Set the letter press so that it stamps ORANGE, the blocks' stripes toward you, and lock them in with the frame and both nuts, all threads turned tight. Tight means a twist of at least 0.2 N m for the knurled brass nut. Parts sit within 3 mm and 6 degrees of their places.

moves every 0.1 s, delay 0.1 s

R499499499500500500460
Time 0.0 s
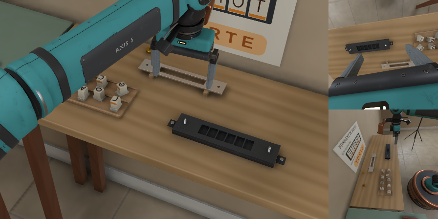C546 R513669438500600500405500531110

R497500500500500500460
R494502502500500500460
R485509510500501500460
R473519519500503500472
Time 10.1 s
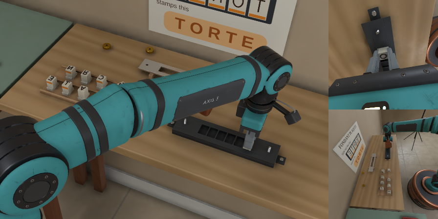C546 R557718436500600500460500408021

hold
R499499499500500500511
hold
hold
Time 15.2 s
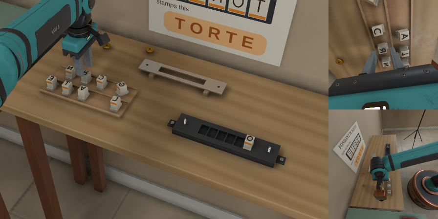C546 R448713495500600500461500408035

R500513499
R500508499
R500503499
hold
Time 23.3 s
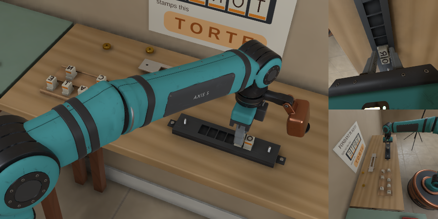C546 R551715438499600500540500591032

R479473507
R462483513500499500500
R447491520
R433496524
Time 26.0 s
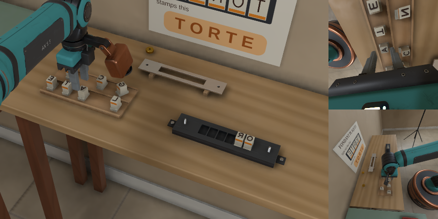C546 R447711479500600499539500592035

hold
hold
R500500499
R500502499
R501508499
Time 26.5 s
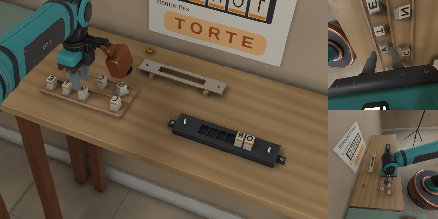C546 R447711479500600500539500592035

R501513499
R501517499
R500517500
R500513500
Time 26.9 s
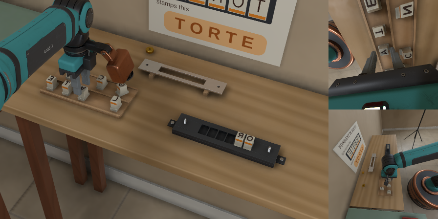C546 R448716479500600499539501592035

R499508499
hold
hold
R500499499
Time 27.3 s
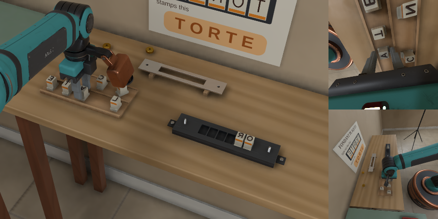C546 R448719479500600499539501592035

R500499499501500500480
hold
hold
hold
hold
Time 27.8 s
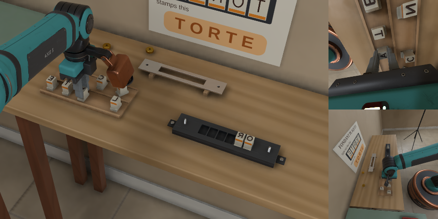C546 R448719479500600500539500592021

R500499499500500500493
hold
R500499499500500500504
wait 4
R500495499
R500490499
R500478499
R501468499500499500500
R505463497500495500500
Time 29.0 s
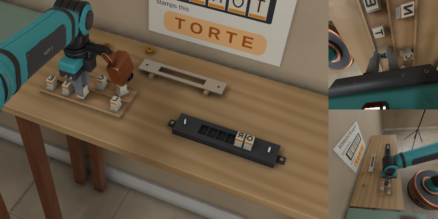C546 R448715479500600500539500592021

R513465495500489500500
R527475489500476500500
R541486484500463500500
R553494479500452500500
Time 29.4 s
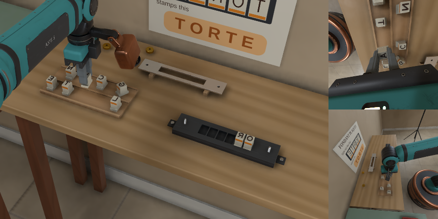C546 R453705477500600500522500598021

R559498477500447500500
R562499475500444499500
R562499475500444499500
R562499475500443499500
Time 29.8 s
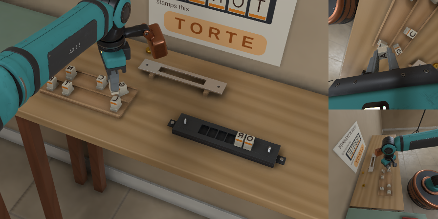C546 R473704469499600500461500592021

R562499476500443499500
R562499476501443500500
R561498475501444500500
R561498475500444500500
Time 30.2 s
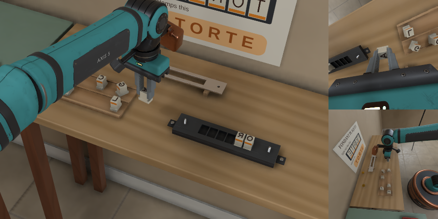C546 R494704461499600500412500548021

R562499475500443499500
R563499475500442499500
R564499475500441499500
R564499474500441499500
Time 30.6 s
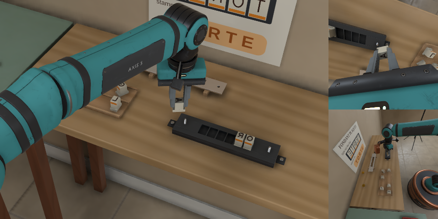C546 R515704453500600500401500483021

R563499475500441499500
R562499475499443500500
R554501478499449499500
R542506483499461499500
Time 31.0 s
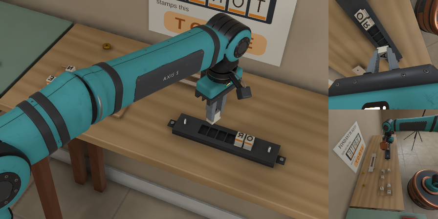C546 R537704444499600501434500424021

R526513489500475499500
R513521495500487500500
R504525498
R500523499
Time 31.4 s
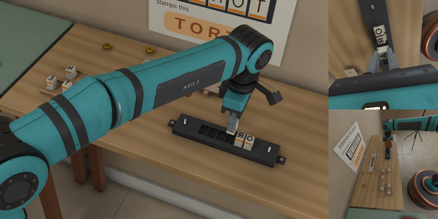C546 R546709441500600500459500409021

R499516499
hold
hold
hold
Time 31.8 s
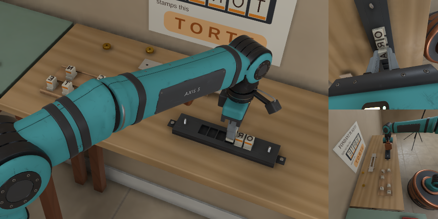C546 R546715440500600500460500408021

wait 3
R498499500
R497499500
hold
R498498500
hold
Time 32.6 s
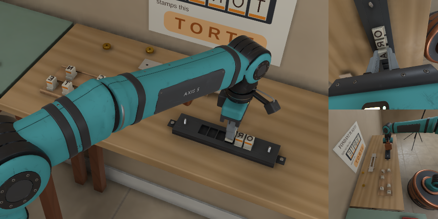C546 R546715441500600500460500408021

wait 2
R500500499
R500502499
R500504499
R499504499
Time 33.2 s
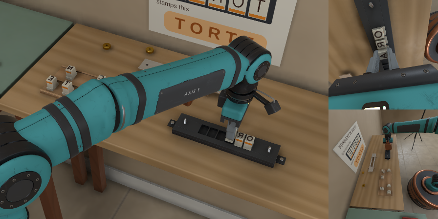C546 R546716441499600500460500408021

R499505499
R498504499
R499504500
R499502500
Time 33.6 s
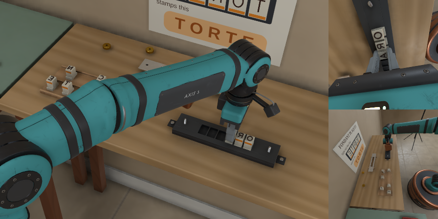C546 R546718441500600500460500408021

hold
hold
hold
R499499499500500499511
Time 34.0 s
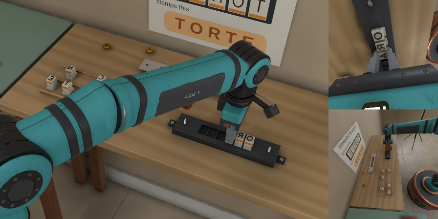C546 R546718441499600500460500408021

hold
hold
R499495500
R499491500
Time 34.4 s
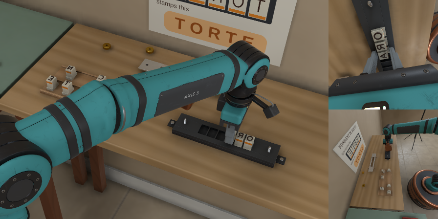C546 R546718441500600500460500408032

R498481500
R497472500500500500503
R490469503
R481473508
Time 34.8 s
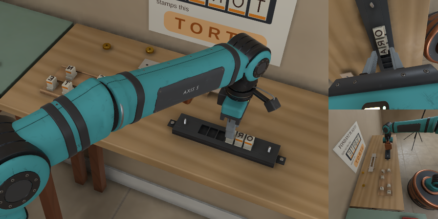C546 R546712441500600500460500408035

R465483517
R450490526
R436496533500499500500
R430498536
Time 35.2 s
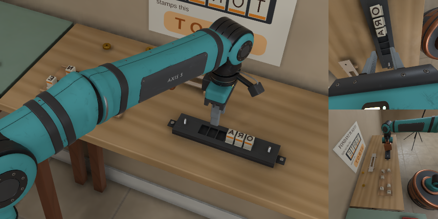C546 R534707447500600500460500408035

R427499537
R426498537
R425499538
R425499538
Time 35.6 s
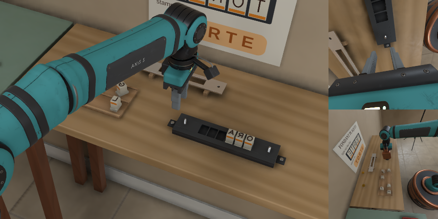C546 R510707460501600499460500408035

R425499538
R425499538
R425501538
R425503538
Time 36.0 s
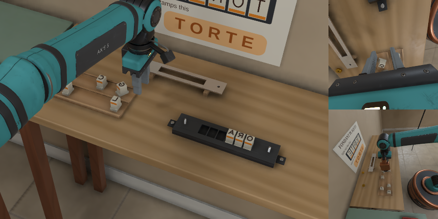C546 R485707473501600500460500408035

R426504538
R426505538501499501500
R426505538
R428506537
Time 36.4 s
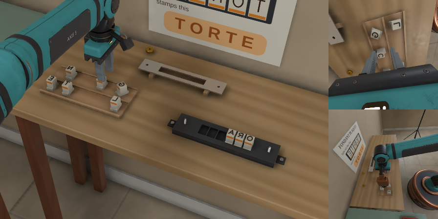C546 R461709487501600500461500408035

R435505533
R445505528
R462502518
R477501511
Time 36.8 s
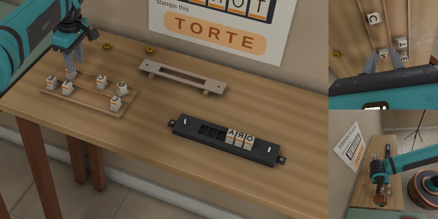C546 R439711498501600500461500408035

hold
hold
R499499500
hold
hold
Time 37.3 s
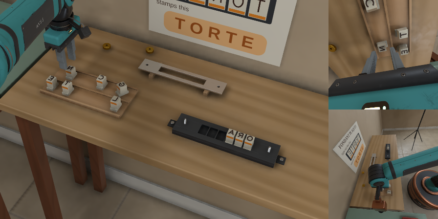C546 R435711500500600500461500408035

hold
hold
R502499498
hold
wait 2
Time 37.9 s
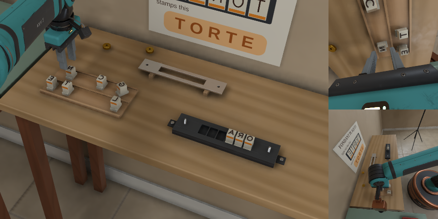C546 R436711500500600500461500408035

hold
R501500499
R501502499
R501508499
R501513499
R501517499
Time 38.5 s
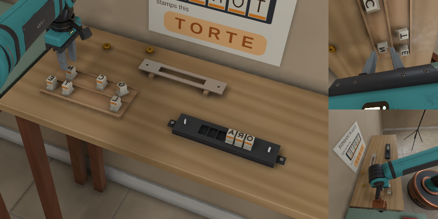C546 R436712500500600500461500408035

R501517499
R500513499
R500508499
hold
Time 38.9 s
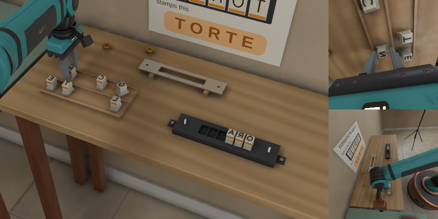C546 R436718500500600500461500408035

hold
hold
R500499499500500500480
hold
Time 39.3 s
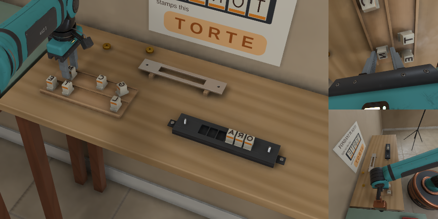C546 R436719500500600500461500408035

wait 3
R500498499500500500493
hold
R500498499500500500504
hold
R501499499
hold
hold
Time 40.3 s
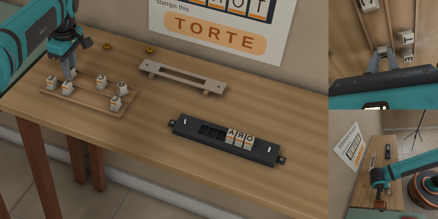C546 R436719500500600500461500408021

hold
R500495499
R500490499
R500478499
R501468498
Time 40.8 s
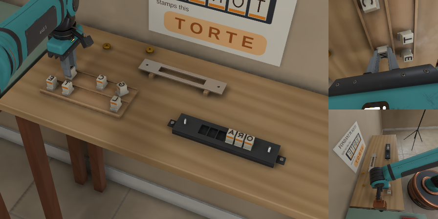C546 R436718500500600500461500408021

R505463496
R513466492
R528476485
R543486477
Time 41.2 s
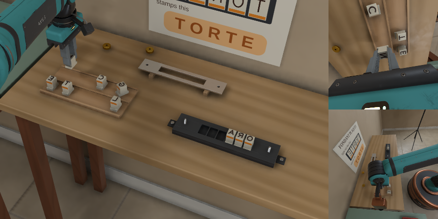C546 R439706499500600500461500408021

R558494468
R566497463
R571498460
R573499460
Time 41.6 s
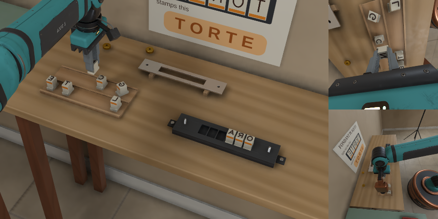C546 R458704488499600501461500408021

R574499460
R573499460
R573499460
R573499460499501499500
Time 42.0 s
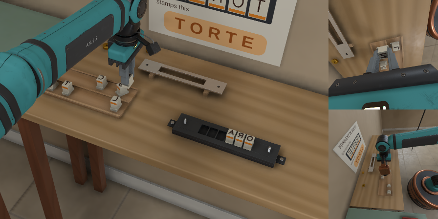C546 R482704475499600501461500408021

R573499460
R573499460
R573499460
R573499460
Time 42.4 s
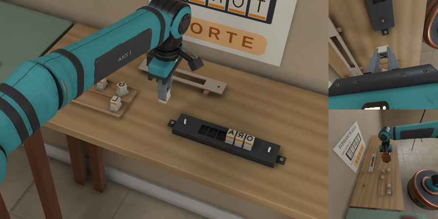C546 R507704462499600500461500408021

R572500461
R568500462
R558502468
R545505475
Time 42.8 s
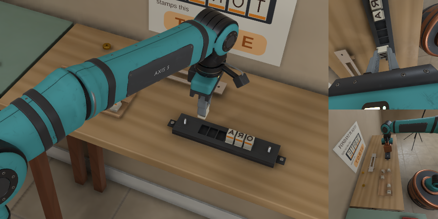C546 R531704448499600500460500408021

R528513485
R514521492
R504526496
R500523498
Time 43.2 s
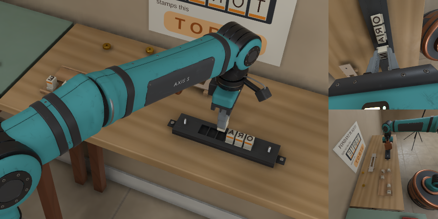C546 R540710443500600500460500408021

R499515499
R499507500
hold
hold
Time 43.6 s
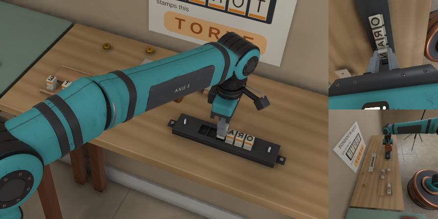C546 R540715443500600500460500408021

R499499499
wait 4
R497498500
hold
hold
hold
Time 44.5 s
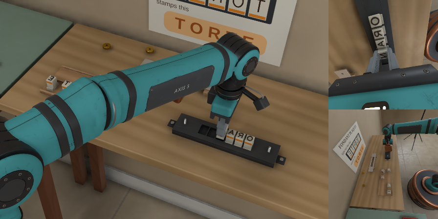C546 R540715443500600500460500408021

hold
R499499499
R499500499
R499502500
R499504500
R499505500
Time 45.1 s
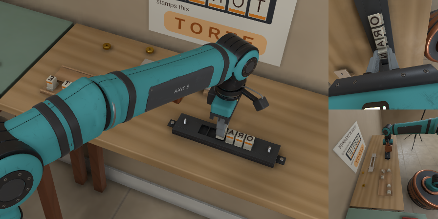C546 R540716443500600500460500408021

R499505499
R499504499
R499503499
R499502500
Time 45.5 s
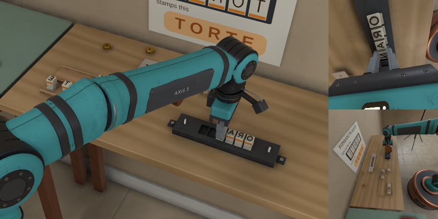C546 R540718443500600500460500408021

hold
hold
hold
R499499499500501500511
hold
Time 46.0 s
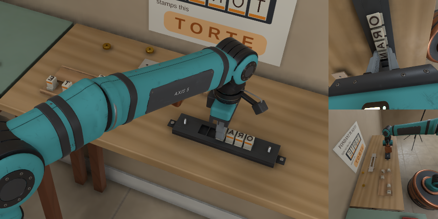C546 R540719443500600500460500408021

hold
hold
R498496499
R498493500
R498485500
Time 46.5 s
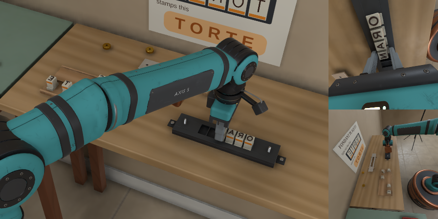C546 R540719443500600500460500409032

R499475500
R495469502501501500503
R487471506500502500500
R474478514500506500500
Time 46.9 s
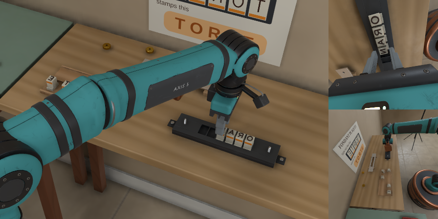C546 R540712443500600500459500409033

R458488524500510500500
R444494532500513500500
R434498537500515500500
R430500540500517500500
